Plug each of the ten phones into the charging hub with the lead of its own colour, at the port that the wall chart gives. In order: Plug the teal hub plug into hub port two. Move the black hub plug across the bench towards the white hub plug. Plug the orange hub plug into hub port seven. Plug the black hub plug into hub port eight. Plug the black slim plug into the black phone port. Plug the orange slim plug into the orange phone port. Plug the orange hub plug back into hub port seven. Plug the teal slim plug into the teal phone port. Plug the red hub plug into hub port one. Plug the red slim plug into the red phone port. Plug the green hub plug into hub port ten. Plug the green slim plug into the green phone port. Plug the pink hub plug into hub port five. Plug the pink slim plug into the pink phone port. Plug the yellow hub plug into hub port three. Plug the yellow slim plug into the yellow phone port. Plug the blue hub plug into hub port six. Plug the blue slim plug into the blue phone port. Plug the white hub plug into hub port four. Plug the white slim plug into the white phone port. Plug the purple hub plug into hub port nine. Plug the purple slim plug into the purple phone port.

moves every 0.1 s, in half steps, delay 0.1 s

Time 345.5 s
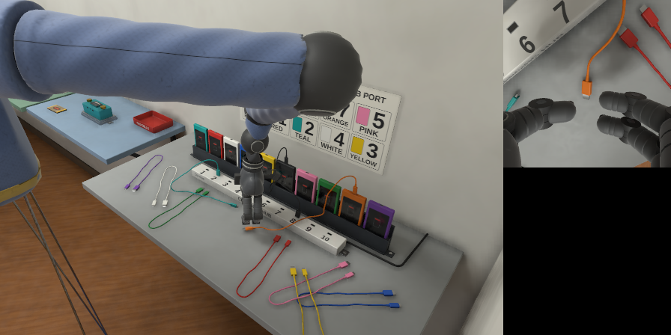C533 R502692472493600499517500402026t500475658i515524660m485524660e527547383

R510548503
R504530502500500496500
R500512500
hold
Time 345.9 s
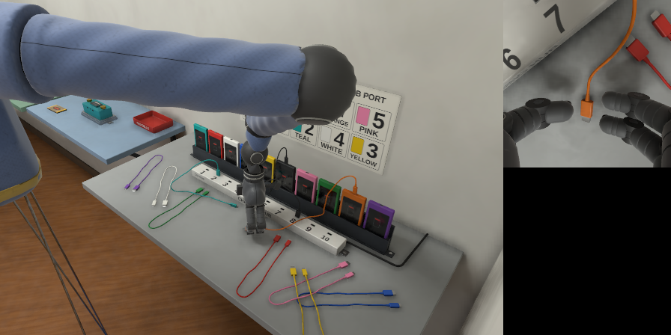C533 R504702473498600498517499402030t500473658i515525660m485526660e527553387

hold
hold
R496496503
R494494515497500494500
R490496526494498490500e498500558
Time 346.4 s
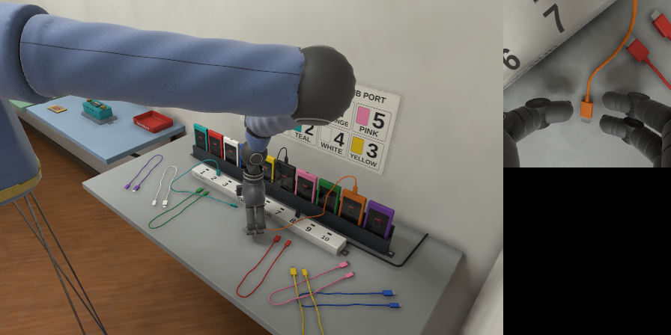C533 R504701473498600499517499402030t500473658i515525660m485526660e527553387

R491502525495498493500e497504551
R494510510497500496500e498506524
R496510498
R498508495
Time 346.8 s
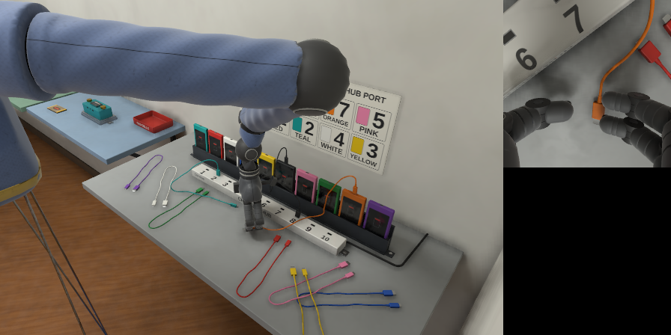C533 R503703476503600495518495402030t500473658i515525660m485526660e526553396

R498506495
R497506496
R498504499
R498502499
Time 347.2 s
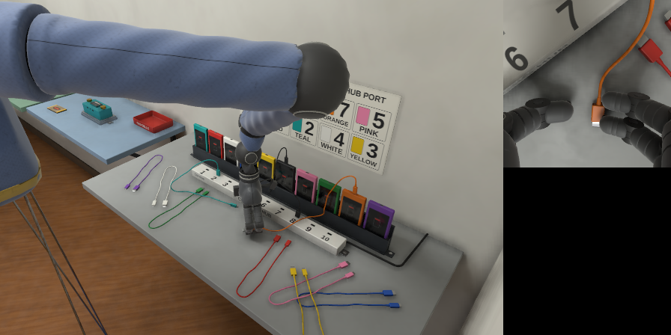C533 R503705475503600496518495402030t500473658i515525660m485526660e526554396

hold
hold
hold
hold
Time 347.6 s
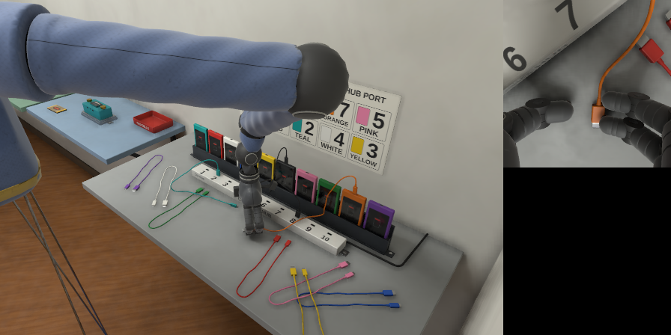C533 R504705475503600496518495402030t500473658i515525660m485525659e526554396

hold
R501502482505500507500t500507500i500495500m500496501
R507506467510500515500
R507506470512502520500i500495500m500496501
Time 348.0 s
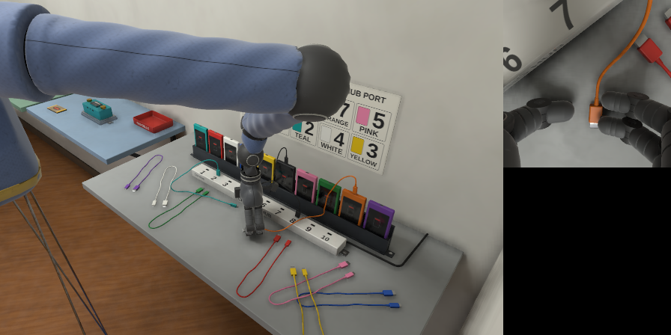C533 R504705473499600497518497402024t500476659i515523660m485521658e526554393

R502504488510502519500t500503500i500495500m500497502
R499500502508502511500t500502500i500495500m500495500
R495498504t500502500i500495500m500495500
R495498504t500503500i500496501m500495500
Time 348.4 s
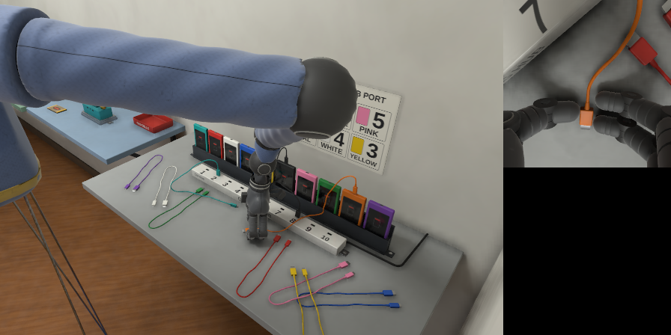C533 R505706471489599504516505401014t500481659i515517659m485517660e526556382

Rt500504500i500496501m500495500
Rt500504500i500496501m500499500
Rt500498500i500495501m500501500
Ri500495500
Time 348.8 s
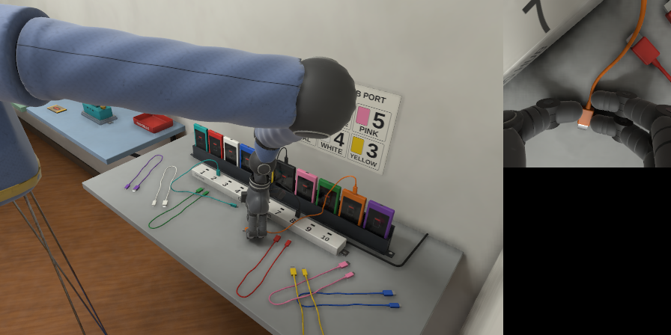C533 R505706472489599504516506401008t500483659i515513660m485515661e526556382

Ri500495500
Ri500495500
Ri500495501
hold
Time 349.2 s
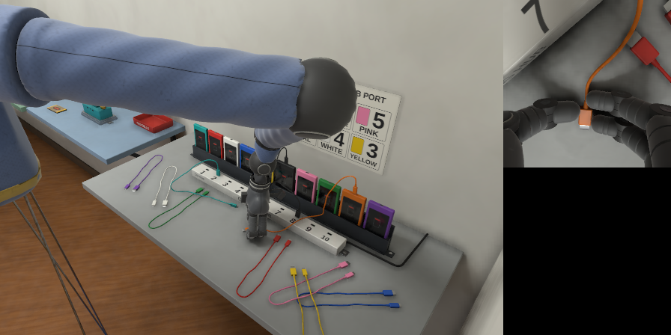C533 R505706471489599504516506401009t500480659i515507660m485516660e526556382

Rt500504499i500499499m500498499
Rt500506498i500499498m500496498
hold
hold
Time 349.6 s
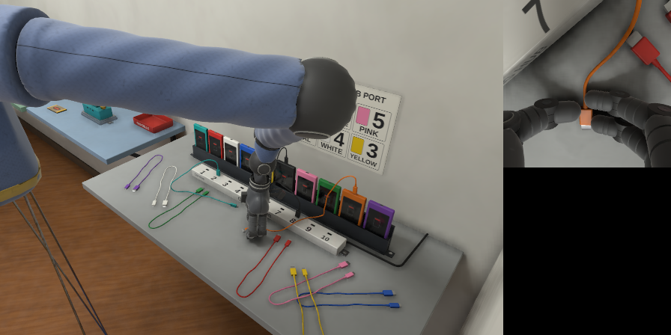C533 R505706472489599504516506401007t500482659i515507660m485515660e526556382

hold
hold
hold
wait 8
R497496501
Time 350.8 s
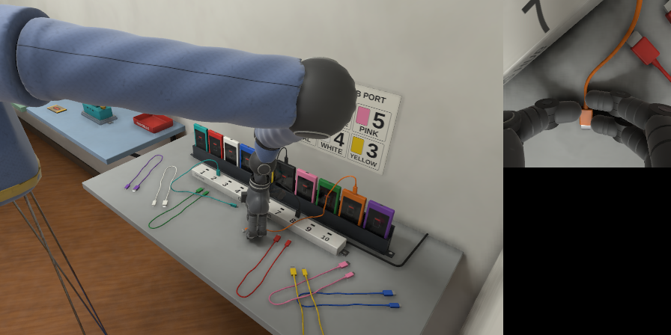C533 R505706471489599504516506402007t500482659i515507660m485515660e526556382

R497494501
R497492501
hold
hold
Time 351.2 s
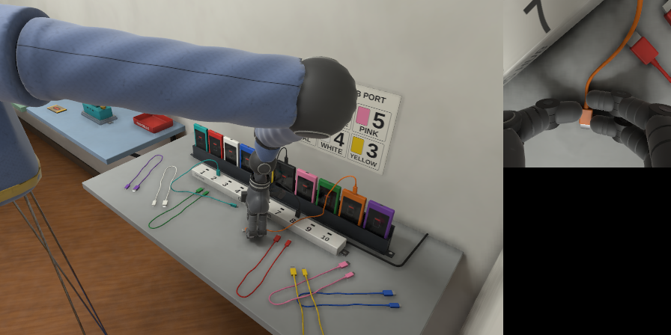C533 R505706471489599504516506401006t500483658i515508660m485514660e526556381

Rt500504498i500495498m500496499
Rt500505498
hold
Rt500503498i500499498m500498499
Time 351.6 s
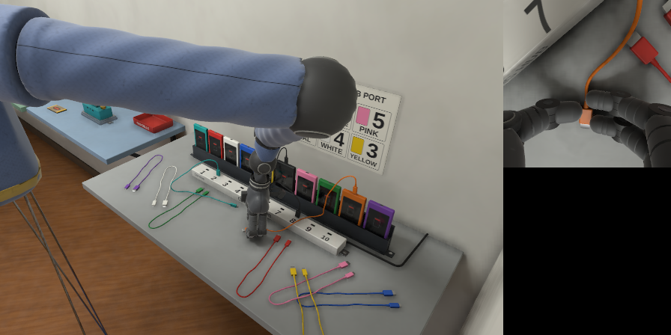C533 R505706472489599504516506401005t500483659i515508661m485514660e526556381

Rt500499499i500506498m500502499
Rt500496500i500511499m500505500
Ri500512500m500505500
Ri500508501
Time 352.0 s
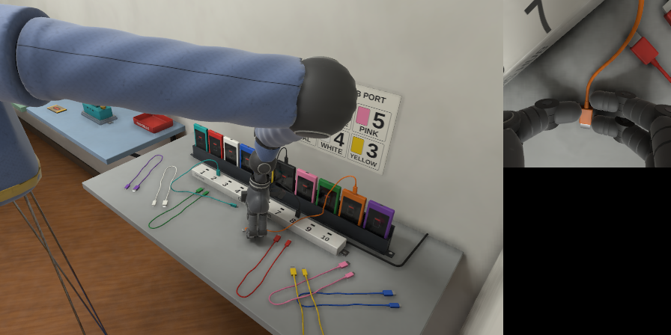C533 R505706472489599504516506401012t500481658i515514659m485517660e526556381

hold
hold
hold
hold
